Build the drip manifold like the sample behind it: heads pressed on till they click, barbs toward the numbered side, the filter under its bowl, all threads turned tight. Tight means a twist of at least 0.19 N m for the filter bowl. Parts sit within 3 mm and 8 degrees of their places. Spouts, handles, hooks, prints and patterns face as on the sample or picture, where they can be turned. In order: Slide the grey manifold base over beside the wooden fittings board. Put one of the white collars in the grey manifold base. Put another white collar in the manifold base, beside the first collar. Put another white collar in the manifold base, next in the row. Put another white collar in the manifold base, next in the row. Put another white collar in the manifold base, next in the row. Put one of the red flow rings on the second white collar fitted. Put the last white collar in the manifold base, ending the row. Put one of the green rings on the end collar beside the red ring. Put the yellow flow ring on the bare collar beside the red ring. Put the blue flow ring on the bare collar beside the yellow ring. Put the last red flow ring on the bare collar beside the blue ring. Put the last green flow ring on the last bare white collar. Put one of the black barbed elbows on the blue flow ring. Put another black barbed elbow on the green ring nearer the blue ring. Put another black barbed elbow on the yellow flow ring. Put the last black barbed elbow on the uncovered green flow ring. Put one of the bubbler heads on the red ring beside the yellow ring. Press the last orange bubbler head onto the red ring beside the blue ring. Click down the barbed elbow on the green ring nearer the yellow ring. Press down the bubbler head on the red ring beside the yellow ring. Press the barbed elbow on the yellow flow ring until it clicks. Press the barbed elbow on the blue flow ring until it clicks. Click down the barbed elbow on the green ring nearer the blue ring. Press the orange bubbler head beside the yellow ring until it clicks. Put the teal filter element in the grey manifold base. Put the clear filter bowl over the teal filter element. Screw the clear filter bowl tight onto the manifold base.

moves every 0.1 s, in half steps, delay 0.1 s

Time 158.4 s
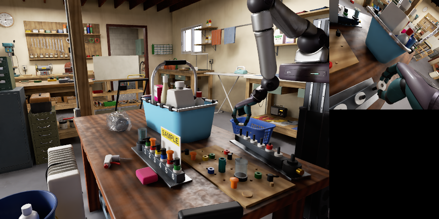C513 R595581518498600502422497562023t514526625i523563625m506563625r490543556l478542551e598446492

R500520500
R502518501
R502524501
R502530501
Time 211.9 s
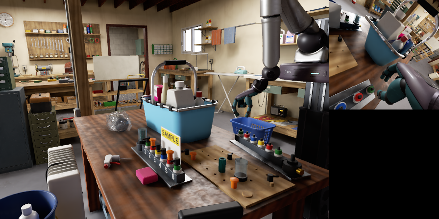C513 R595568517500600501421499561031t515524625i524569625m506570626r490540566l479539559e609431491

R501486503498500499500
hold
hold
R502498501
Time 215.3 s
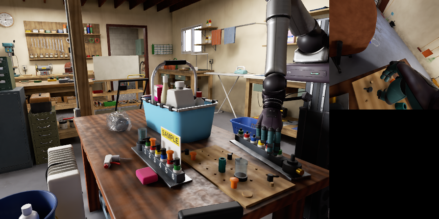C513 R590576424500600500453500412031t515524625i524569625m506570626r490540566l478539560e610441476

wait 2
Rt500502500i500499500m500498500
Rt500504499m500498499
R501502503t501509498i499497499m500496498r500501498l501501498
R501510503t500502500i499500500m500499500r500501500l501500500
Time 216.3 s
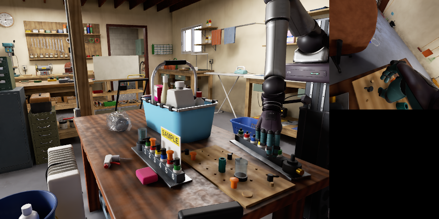C513 R590580424500600500453500412019t515532623i523566625m506565624r490540564l479539558e608444475

R502556501i500502501r500500502l500500502
R502550501r500500501
R502540504
R501530503
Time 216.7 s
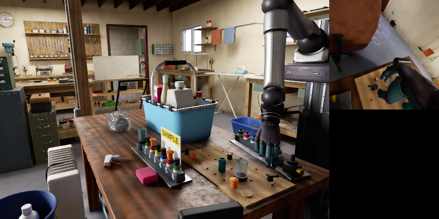C513 R590589424500600500453500412026t515527624i524568625m506567625r490540566l478539560e606453472

R501518503
hold
hold
hold
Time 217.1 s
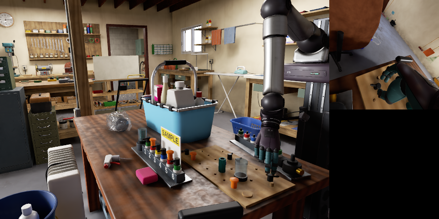C513 R590594424500600500453500412026t515526624i523568625m506567625r490540566l478539560e605457471

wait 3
R502506501
R503512502
R503522502
R502524504
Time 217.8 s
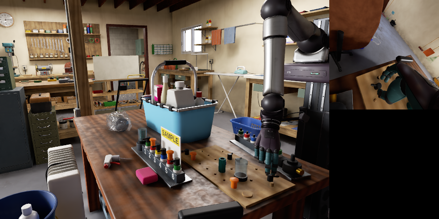C513 R590595424500600500453500412026t515526624i523568625m506567625r490540566l478539560e605458471

R501524503
R501520503
hold
hold
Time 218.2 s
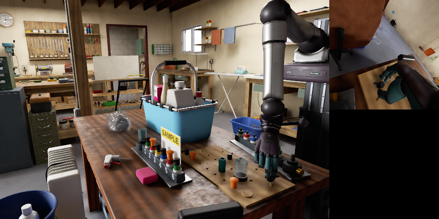C513 R590599424500600500453500412026t515526624i523568625m506567625r490540566l478539560e604462470

hold
hold
R502500501t500505500i500496500m500496500
R500502500
Rt500505500i500496500m500496500
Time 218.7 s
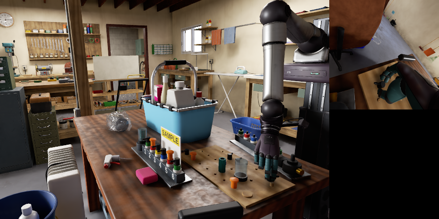C513 R590600424500600500453500412022t515529624i523565625m506565625r490540566l478539560e604462470

R500500500t500504500i500496500m500496500
Rt500504500i500496500m500496500
Rt500504500i500495500m500496500
Rt500501500i500499500m501500500
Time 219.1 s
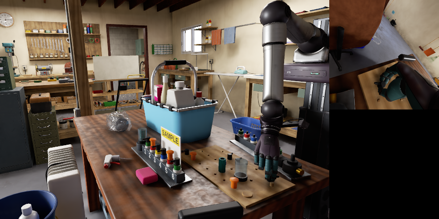C513 R590600424500600500453500412014t515532625i524561626m506561625r490540566l478539560e604463470

Rt500506498i500498499m500499499r500500499l501500499
R501494503t501511496i499497498m500496498r500500497l501500497
R502488504t501512496i499495498
R501468506i499494498m500494498r500500497l501500497
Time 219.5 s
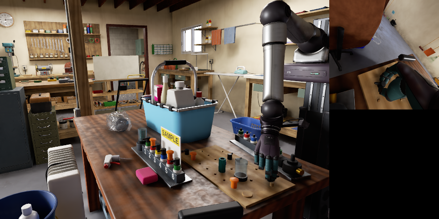C513 R590600424500600500453500412012t515534624i524561625m506561625r490540564l479539558e604463470

R502446511r500500497
R503420527500496500500r500500497l500500498
R510406548500492500500r500500497l500500498
R514404575500488500500
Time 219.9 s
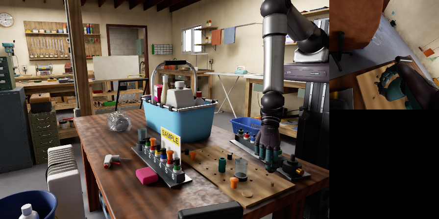C513 R590592425500600500454500411012t515534624i524561625m507561625r490540561l479539555e605455472

R518412597500484500500t501510497r500501497l500501498
R521426617500480500500
R523440628499476497500
R525458636499476497500r499501498l500501499
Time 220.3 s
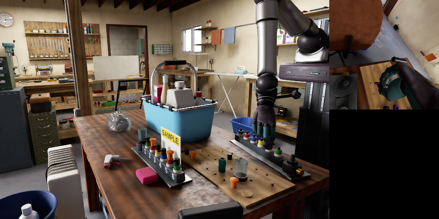C513 R593576443499600500463500407012t515534624i524561625m507561625r490541558l479540553e604440488

R526474639499476497500
R526488642500476500500
R526494639500476500500m499494497r500502499l500501499
R526498632500476500500
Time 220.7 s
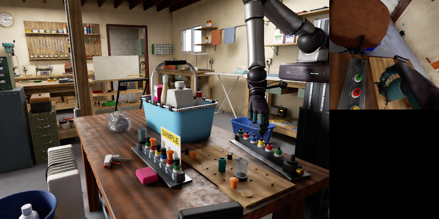C513 R597571466499600500477500403012t515534624i524561625m507561625r490542556l478541552e600435513

R524500621501478498500
R521500604501482498500
R517500585501486498500
R513500558500490500500
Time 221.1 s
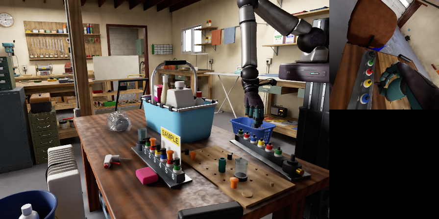C513 R600571484500600500488500401012t515534624i524561625m506561625r490543556l478542551e601434534

R510502538500492500500
R506506519
R503512509
R503520502
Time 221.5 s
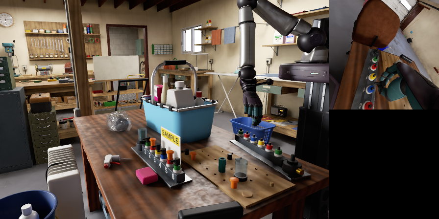C513 R601572493500600500493500400012t515534624i524561625m506561625r490543556l478542551e602434538

R502522501
R502518501
R502512501
hold
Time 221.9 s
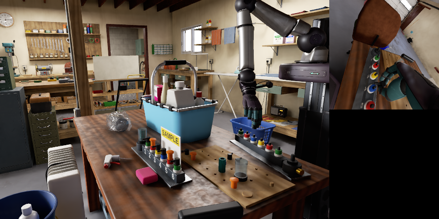C513 R602575493500600500493500400012t515534624i524561625m506561625r490543556l478542551e600437539

hold
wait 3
R501498498
R502500497
hold
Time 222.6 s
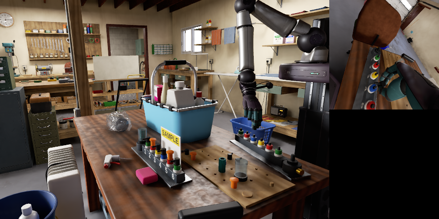C513 R602576493500600500493500400012t515534624i524561625m506561625r490543556l478542551e600438539

R503500499
hold
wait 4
R503506502498504499500
R504514505497510501500
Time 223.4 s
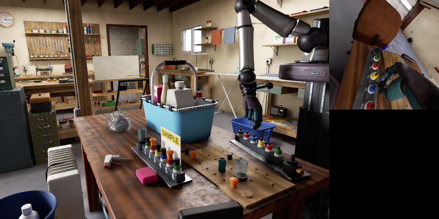C513 R602576493500600500493500400012t515534624i524561625m506561625r490543556l478542551e600439539

R503524507496514499500
R504528508496514499500
R503526507496510499500
R503520502
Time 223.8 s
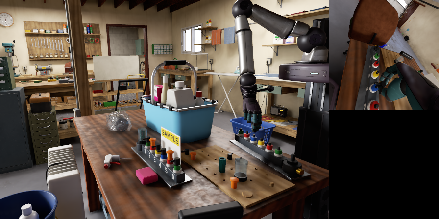C513 R602580493500600498486498401012t515534624i524561625m506561625r490543556l478542551e598443542

R503516499
R503516499
R502516501
R502514501
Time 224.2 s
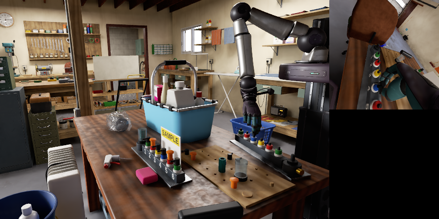C513 R602583493500600497484497401012t515534624i524561625m506561625r490543556l478542551e596447544

R502510501
hold
hold
hold
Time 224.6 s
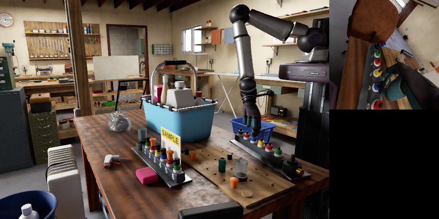C513 R602585494500600497484497401012t515534624i524561625m506561625r490543556l478542551e595449544

Rt501507498i499495499m500496499
R502502501t500502500i500498500m500499500
Rt500499500i500501500m500501500
R502500501t500497500i500503500m500503500
R502494501t500495500i500505500m500505500
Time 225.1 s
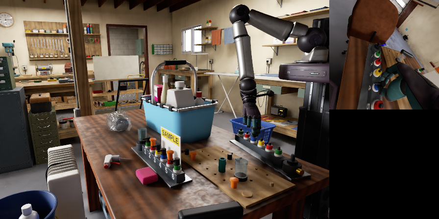C513 R602585494500600497484497401014t515533624i524562625m506562625r490543556l478542551e595449544

R503488499t500494500i500506500m500506500r500498504l501498504
R501474498i500503500m500503500l500499503
R499462497r500498506l501498505
R491458489502498501500l500500503e519460494
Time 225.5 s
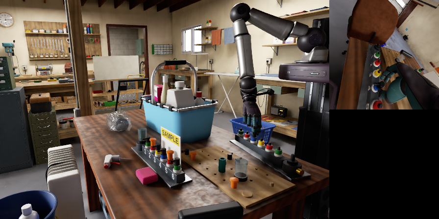C513 R602583493500600497484497401026t515527624i524567625m506568625r490541559l478540554e596448543

R483464476502496501500r500500504l500500503
R467476456503492499500r500500502l500500502
R450486439503486499500r500500502
R435494421504482501500r500500502l501500501
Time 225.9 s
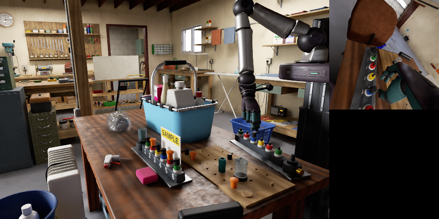C513 R598577489500600498487498401026t515527624i524567625m506567625r490541564l478540558e598441541

R427498408503480502500l501500501
R422498402502480501500
R422498402502480501500l500499501
R427498408500480500500
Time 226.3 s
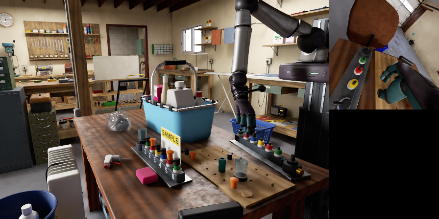C513 R585577473500600500499500400026t515527624i524567625m506567625r490541566l479540559e596441525

R436502420500482500500
R449514436500486500500
R461526451500490500500
R474542467499492502500e482552473
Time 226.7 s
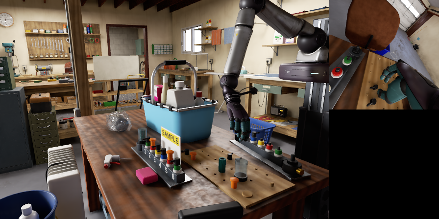C513 R575578460500600500509500400026t515527624i524567625m506567625r490541566l478539559e595444507

R484554481e478558490
R493558493e477558501
R498556499
R500546500
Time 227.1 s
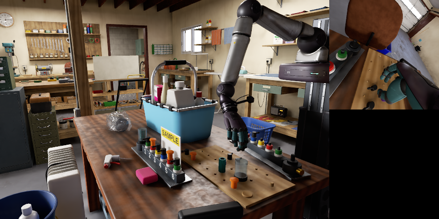C513 R572587456500600500512500401026t515527624i524567625m506567625r490541566l478539559e592453503

R502536501
R502522501
R502512501
R502504501500500500500
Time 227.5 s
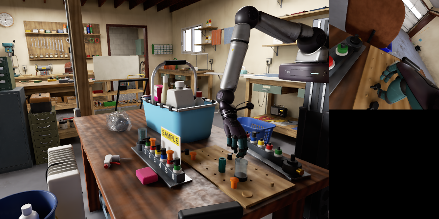C513 R572593456500600500512500401026t515527624i524567625m506567625r490541566l478539559e590460503

hold
hold
hold
R501506503
R502512504
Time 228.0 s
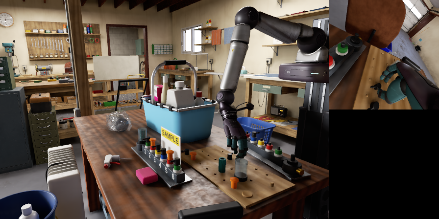C513 R572594456500600500512500401026t515527624i524567625m506567625r490541566l478539559e590460503

R502522504
R502524504
R502524501
R502520501
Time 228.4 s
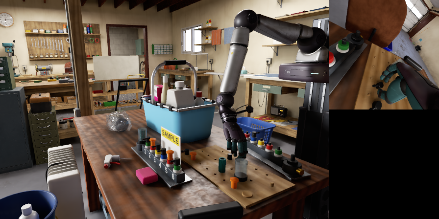C513 R572597457500600500512500401026t515527624i524567625m506567625r490541566l478539559e589463503

hold
R502506501
hold
hold
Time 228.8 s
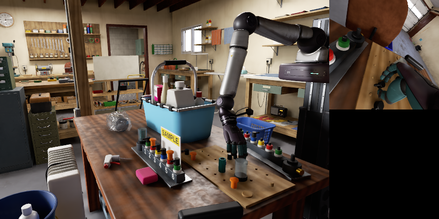C513 R572600456500600500512500401026t515527624i524567625m506567625r490541566l478539559e589466503

hold
Rt500504500i500495500m500496500
R502500501
Rt500504500i500494500m500495500
Rt500504500i500494500m500495500
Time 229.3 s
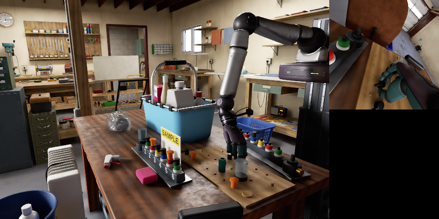C513 R572600456500600500512500401018t515530624i524563626m506564625r490541566l478539559e589466503

R502500501i500494500m500495500
Rt500499500i500494500m500495500
Rt500502499i499498499m500499499
Rt501508498i499497499m500499499r500500499l501500499
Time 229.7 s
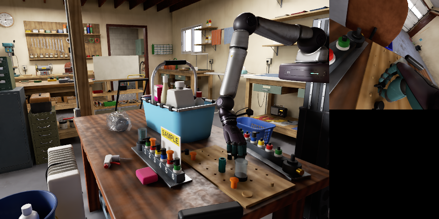C513 R572600456500600500512500401013t515530625i525557626m506559626r490541566l478539559e589466503

R501496503t501513496i499497498m500498498r500500497l501500497
R501488503i499495498m500496498
R502470504t501511497i498494498m500495498r500500497l501500497
R504448508i498493498m500494498r500500497e509456508
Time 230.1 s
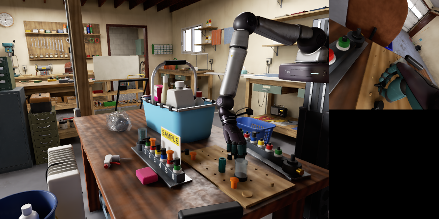C513 R572599457500600500512500401011t515533624i524558626m506560625r490541563l479539557e589465503

R510426521500504500500l501501498e516430523
R518410541500508500500r500500497l500500498
R528406565500512500500
R536410585500516500500m500495498r500501497l500500498
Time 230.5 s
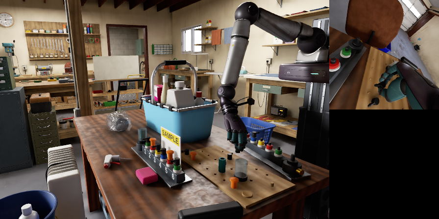C513 R573587461500600500509500400011t515533624i524558626m506559625r490540560l479539554e591455506

R541424603500520500500
R545438614500522500500e535430594
R550456622501524498500r499501498l500501499e533446600
R552470626501524498500
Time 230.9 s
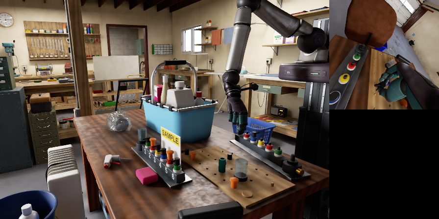C513 R580574478499600500498500400011t515533624i524558626m506560625r490541557l479540552e597440520

R552484628499524497500
R552492626498524499500r500501499l500501499
R549498619500524500500
R545500607500522500500
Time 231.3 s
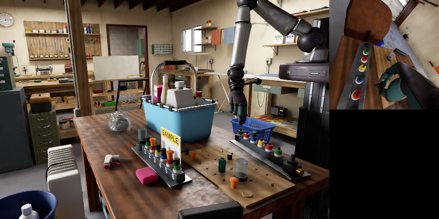C513 R588571500500600500483500401011t515533624i524558626m506560625r490542556l478541551e602434537

R536500588500518500500
R530500569501514498500
R520500548
R514500529500506500500
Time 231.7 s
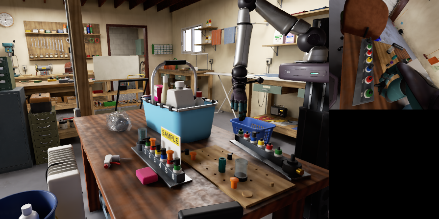C513 R594571515500600500473500404011t515533624i524558626m506560625r490543556l478541551e607433548

R509506516
R505514506500502500500e497514518
R503520502
R500522500
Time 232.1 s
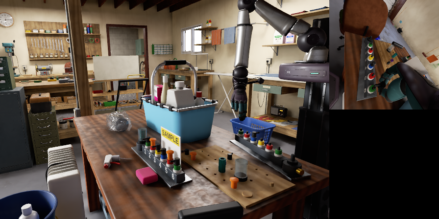C513 R595573518500600500471500404011t515533624i524558626m506560625r490543556l478541551e607434551

R500516500
R502510501
hold
R503502499
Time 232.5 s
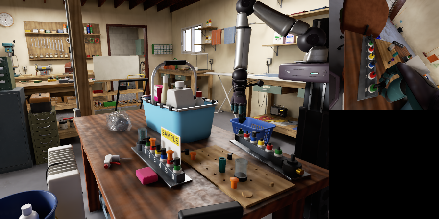C513 R595576518500600500471500404011t515533624i524558626m506560625r490543556l478541551e606437553

hold
hold
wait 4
R502506501500502500500
R502516501497504501500
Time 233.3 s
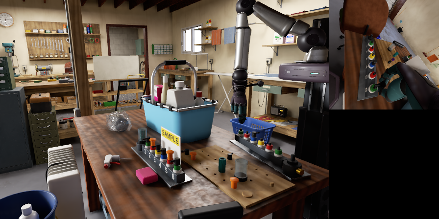C513 R595576518500600500471500404011t515533624i524558626m506560625r490543556l478541551e606437553

R502524501496504499500
R502528501493506500500
R503526499
R503522499
